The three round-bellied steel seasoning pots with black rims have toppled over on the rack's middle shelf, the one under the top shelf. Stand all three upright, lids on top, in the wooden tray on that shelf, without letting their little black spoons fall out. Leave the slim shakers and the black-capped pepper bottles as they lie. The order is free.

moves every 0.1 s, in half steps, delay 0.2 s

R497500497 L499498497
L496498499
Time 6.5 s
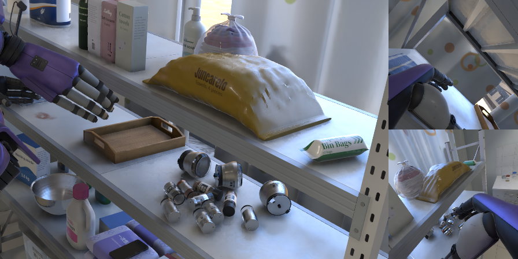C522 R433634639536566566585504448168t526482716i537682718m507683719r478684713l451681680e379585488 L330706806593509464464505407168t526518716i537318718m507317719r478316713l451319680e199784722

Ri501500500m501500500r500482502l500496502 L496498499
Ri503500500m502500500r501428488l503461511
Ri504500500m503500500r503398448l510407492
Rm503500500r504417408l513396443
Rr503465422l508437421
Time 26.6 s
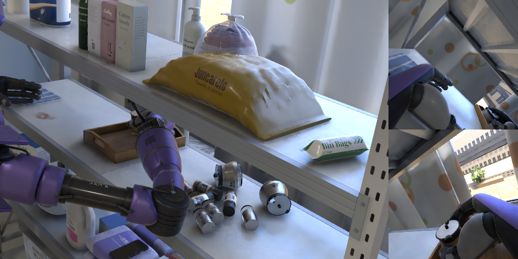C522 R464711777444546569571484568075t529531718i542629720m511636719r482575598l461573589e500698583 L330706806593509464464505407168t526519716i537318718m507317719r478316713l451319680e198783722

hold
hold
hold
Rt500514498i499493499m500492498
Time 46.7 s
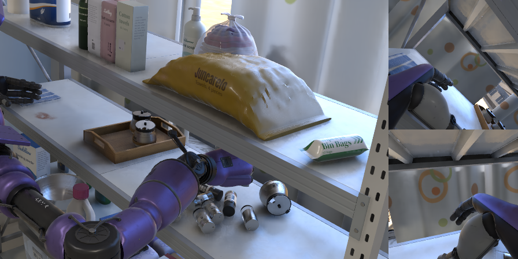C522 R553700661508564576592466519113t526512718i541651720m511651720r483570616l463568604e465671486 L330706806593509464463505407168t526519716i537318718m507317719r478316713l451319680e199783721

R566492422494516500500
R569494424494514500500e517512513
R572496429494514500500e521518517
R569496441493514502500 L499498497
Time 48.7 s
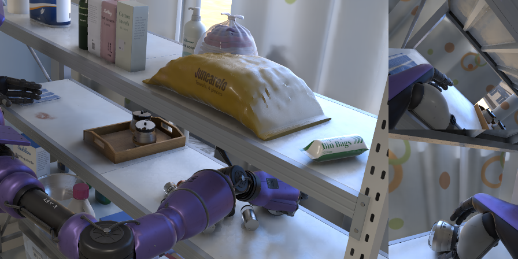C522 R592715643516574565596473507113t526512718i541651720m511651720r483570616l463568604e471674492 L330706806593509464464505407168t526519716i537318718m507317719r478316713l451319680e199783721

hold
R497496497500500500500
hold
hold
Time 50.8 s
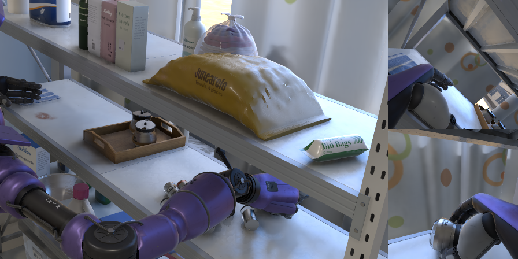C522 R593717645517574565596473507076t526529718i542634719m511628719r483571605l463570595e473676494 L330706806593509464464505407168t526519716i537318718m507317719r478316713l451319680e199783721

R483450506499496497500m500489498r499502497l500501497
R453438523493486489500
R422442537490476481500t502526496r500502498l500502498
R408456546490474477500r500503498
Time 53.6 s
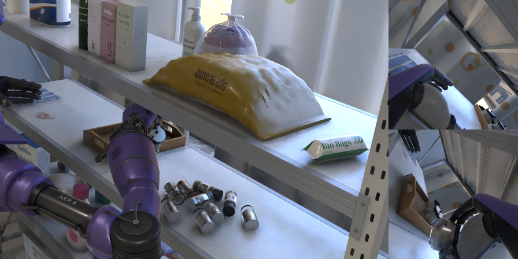C522 R480696705542566562468447579076t527528718i541633720m511627719r483575598l461574589e487679514 L330706806593509464464505407168t526519716i537318718m507317719r478316713l451319680e199783721

R415498560497478469500
R418506565495480468500
R418510570492482469500
R420518575487484472500e535488646
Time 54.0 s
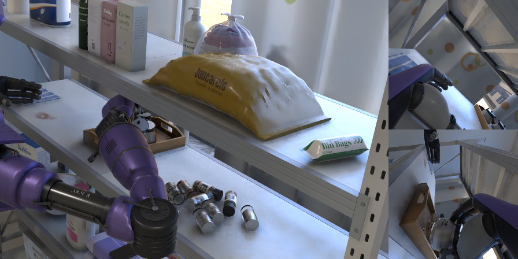C522 R463694718548557567445460573076t528528718i541633720m511627719r483575598l461574589e495680534 L330706806593509464464505407168t526519716i537318718m507317719r478316713l451319680e199783721

R426524577486484475500e521474647
R436530572484486479500
R449530562485490484500
R463530548485492490500
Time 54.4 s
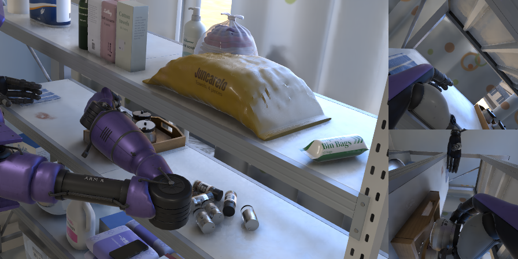C522 R447699734553551567430482569076t528528718i541633720m511627719r483575598l461574589e502677565 L330706806593509464464505407168t526519716i537318718m507317719r478316713l451319680e198783721

R473524537489494496500t500526496m500491498
R487510518494496500500
hold
R500496496
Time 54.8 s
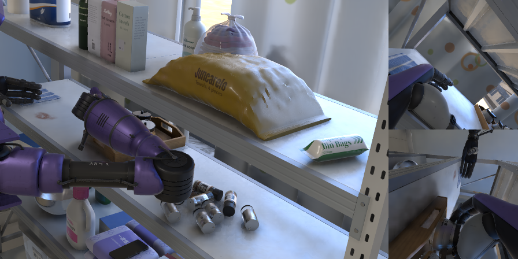C522 R439705746556553564426497567076t528528718i541634720m511627719r483575598l461574589e502672587 L330706806593509464464505407168t526519716i537318718m507317719r478316713l451319680e199783721

hold
hold
hold
R496500499
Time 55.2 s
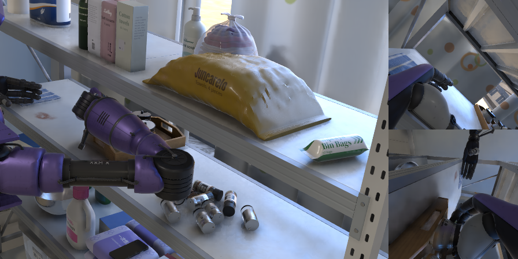C522 R439706746555554564425498567076t527529718i541634720m511627719r483575598l461574589e502671588 L330706806593509464464505407168t526519716i537318718m507317719r478316713l451319680e199783721

R497504497
R496508499
R496510499
R497510497
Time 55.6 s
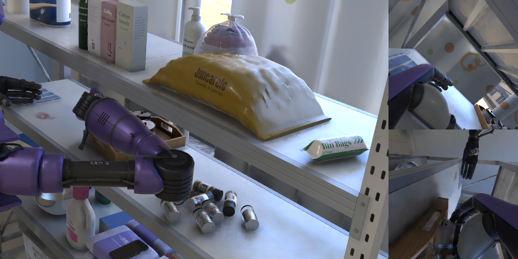C522 R439706746555554564425497566076t527529718i541634720m511627719r483575598l461574589e502672588 L330706806593509464464505407168t526519716i537318718m507317719r478316713l451319680e199783721

R497508497
R497508497
R496508499
R496510499
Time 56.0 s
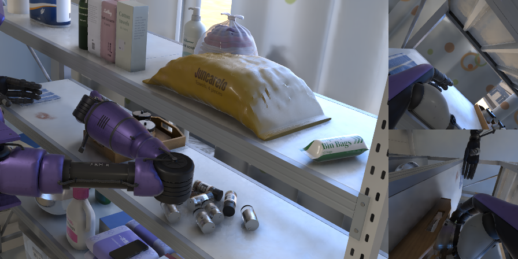C522 R439709746555554564425497567076t527529718i541634720m511627719r483575598l461574589e502674588 L330706806593509464463505407168t526519716i537318718m507317719r478316713l451319680e199783721

R496510499
R497510497
R497512497
R498496499
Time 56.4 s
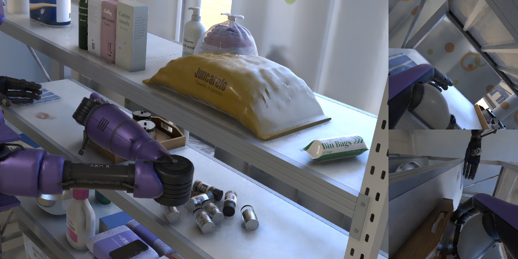C522 R439711746555554564425497566076t527528718i541633720m511627719r483575598l461574589e502676588 L330706806593509464463505407168t526519716i537318718m507317719r478316713l451319680e199783721

hold
hold
hold
R497498497
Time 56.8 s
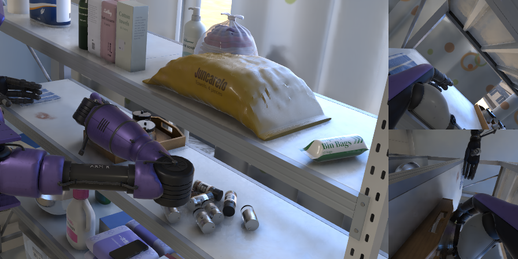C522 R439711746555554564425497566076t526529718i541633720m511627719r483575598l461574589e502676587 L330706806593509464464505407168t526519716i537318718m507317719r478316713l451319680e199783721

hold
Rt500513499i500492499m500495499
Rt500501500i500500501m500499500l500500501
Rt500499500i500502500m500501500l500500501
Rt500498500i500503500m500503500l501500500
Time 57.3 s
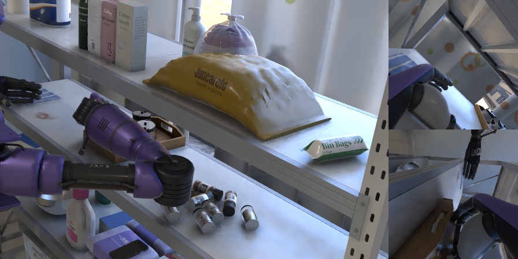C522 R439711746555554564425497566076t526528718i541634720m511627719r483575598l461574589e502676587 L330706806593509464464505407168t526519716i537318718m507317719r478316713l451319680e199783721

Rt500497500i500504500m500504500l501500500
Rt500493500i500507500m500512500r500499503l501499503
Rt500486500i500514500m500519500r500500506l501496508
Rt500489499i500512499m500517499r500498506l501498506
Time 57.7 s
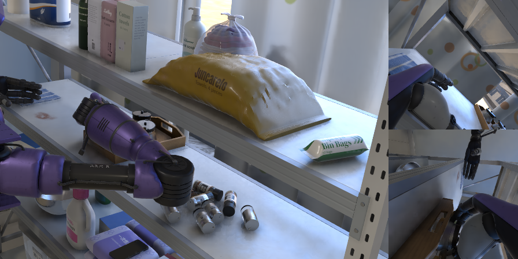C522 R439711746555554564425497566083t526525718i541637720m511630720r483575598l461574589e502676587 L330706806593509464464505407168t526519716i537318718m507317719r478316713l451319680e199783721

Rr500496510l501497508
Rt500499500r500497508l501498507
Rr499501506l501498507
Rr500500504l501500503
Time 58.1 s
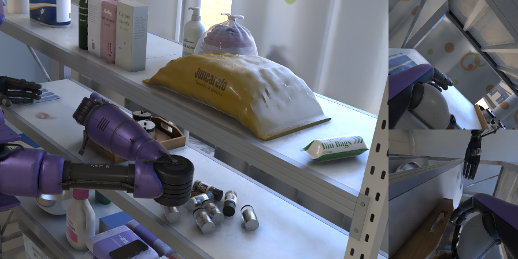C522 R439711746555554564425497566112t526513717i541651719m512650719r483572606l462570597e502676588 L330706806593509464464505407168t526519716i537318718m507317719r478316713l451319680e199783721

Rl501500502
Rr500499502
Rr500499502
hold
hold
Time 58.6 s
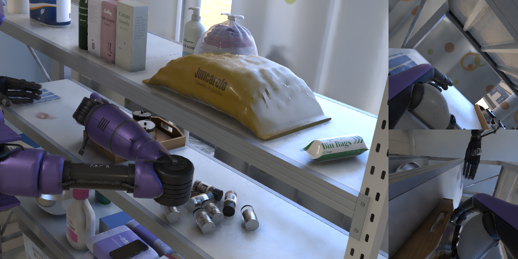C522 R439711746555554564425497566113t526513718i541651719m512651719r483570615l463568604e502676588 L330706806593509464464505407168t526519716i537318718m507317719r478316713l451319680e199783721

R483484483
R467470468
R444460462503498499500
R427464468503496499500
R412474484505492498500
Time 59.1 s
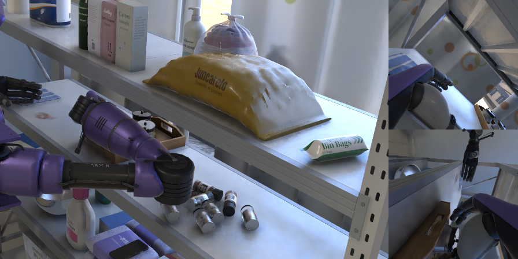C522 R434707742554554565425497566112t526513718i541651719m512651719r483570616l463568604e502674587 L330706806593509464463505407168t526519716i537318718m507317719r478316713l451319680e199783721

R404482498505488498500e491500557
R401490503503484499500e491502557
R399490507503480499500e492502550
R402494506502476501500
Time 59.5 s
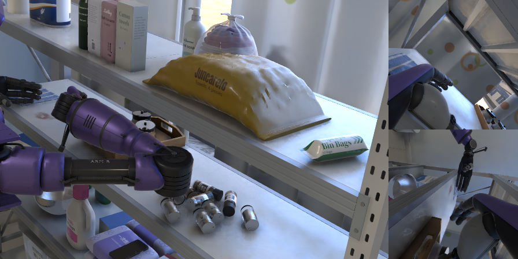C522 R416702740550551570420495560113t526512718i541651719m511651719r483570616l463568604e501673595 L330706806593509464463505407168t526519716i537318718m507317719r478316713l451319680e199783721

R406494505504476501500
R414496502504476501500
R423498501502478501500
R440498501501482503500
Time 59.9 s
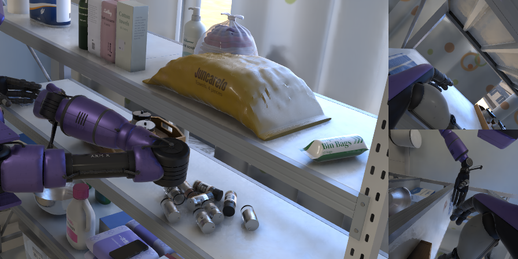C522 R395701741539549578412494547113t526513718i541651719m511651719r483570616l463568604e498672609 L330706806593509464464505407168t526519716i537318718m507317719r478316713l451319680e199783721

R457498501501486503500
R475498499
hold
hold
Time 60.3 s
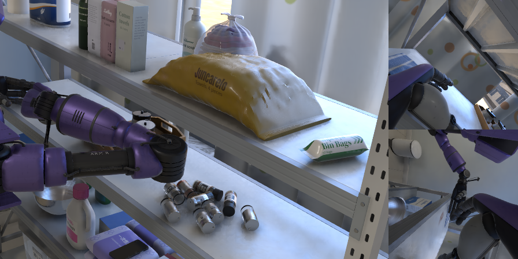C522 R383701742530548582408494538113t526513718i541651719m512651719r483570616l463568604e496672615 L330706806593509464464505407168t526519716i537318718m507317719r478316713l451319680e199783721

hold
hold
hold
hold
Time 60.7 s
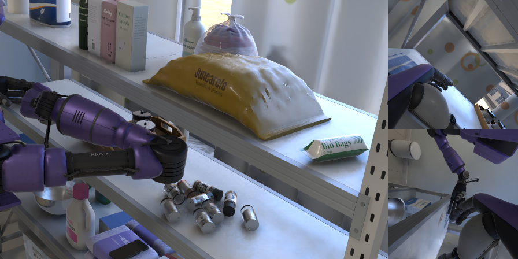C522 R383701742529549582407493537113t526513718i541651719m511651719r483570616l463568604e496673615 L330706806593509464464505407168t526519716i537318718m507317719r478316713l451319680e199783721

R496500499
hold
hold
hold
hold
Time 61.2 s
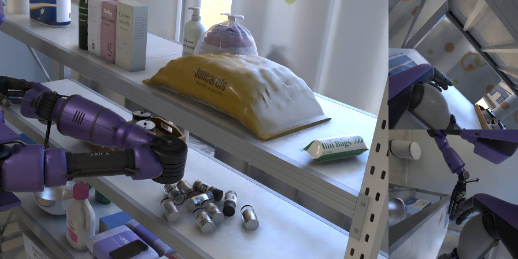C522 R382701742529549582407493537113t526513718i541651719m511651719r483570616l463568604e496673615 L330706806593509464464505407168t526519716i537318718m507317719r478316713l451319680e199783721

hold
hold
hold
hold
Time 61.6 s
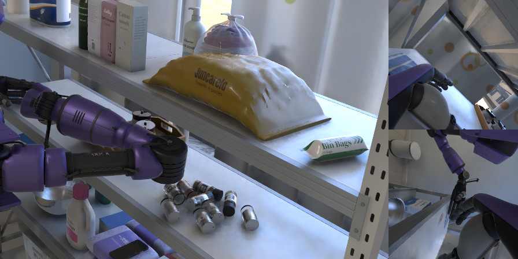C522 R382701742529549582407493537113t526513718i541651719m511651719r483570616l463568604e496673615 L330706806593509464464505407168t526519716i537318718m507317719r478316713l451319680e199783721

hold
hold
hold
hold
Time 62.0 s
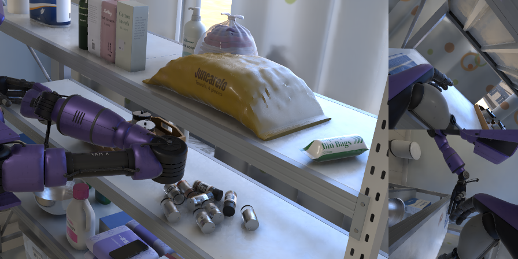C522 R382701742529549582407493537113t526513718i541651719m511651719r483570616l463568604e496673615 L330706806593509464464505407168t526519716i537318718m507317719r478316713l451319680e199783721

done
